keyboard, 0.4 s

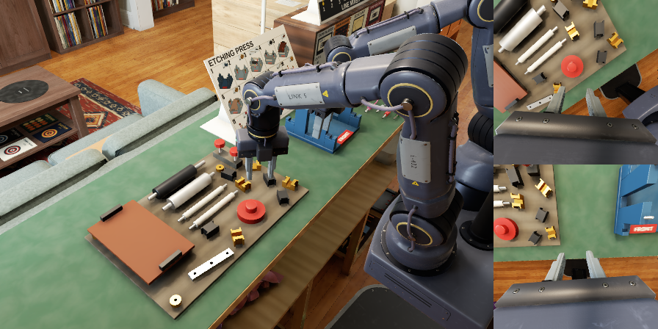R 210 595 877, -5 100 4, 60 0 80, 40. L 37 595 693, -1 100 7, 99 0 14, 40. Base. Camera 773, 1 64 77, 100 -1 0

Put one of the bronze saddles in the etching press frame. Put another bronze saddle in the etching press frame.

B 25 40 6.3
